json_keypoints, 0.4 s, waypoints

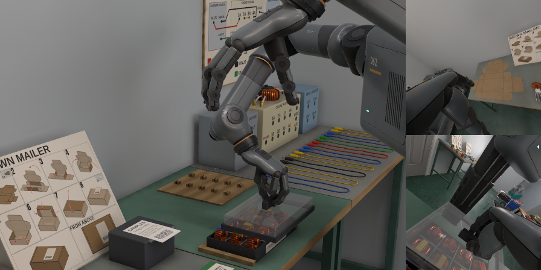R 304 -213 122, -3 3 -100, -79 61 4, 10, tips 16 33 123, 25 59 124, 6 59 124, -13 42 56. L 494 352 503, 0 0 -100, -100 0 0, 96, tips 17 13 122, 29 -106 123, 6 -107 125, -18 -107 121. Base. Camera 690 1203 687, -14 -95 -27, -99 14 1
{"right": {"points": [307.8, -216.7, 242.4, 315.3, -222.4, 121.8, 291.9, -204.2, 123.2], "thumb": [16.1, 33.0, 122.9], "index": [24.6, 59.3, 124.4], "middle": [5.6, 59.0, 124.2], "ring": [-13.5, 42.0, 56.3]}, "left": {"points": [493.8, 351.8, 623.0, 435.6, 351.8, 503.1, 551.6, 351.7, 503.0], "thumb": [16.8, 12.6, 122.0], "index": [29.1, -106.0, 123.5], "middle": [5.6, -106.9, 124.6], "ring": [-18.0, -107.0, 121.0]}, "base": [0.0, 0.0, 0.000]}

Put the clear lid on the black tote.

{"right": {"points": [335.4, -239.4, 234.2, 339.3, -242.0, 113.9, 323.6, -229.7, 114.7], "thumb": [20.4, 63.3, 109.5], "index": [23.6, 42.4, 117.4], "middle": [5.6, 43.1, 116.2], "ring": [-13.4, 42.1, 56.2]}, "left": {"points": [493.5, 352.0, 623.1, 435.4, 351.9, 503.1, 551.4, 351.9, 503.1]}, "base": [-0.1, -0.1, 0.000]}
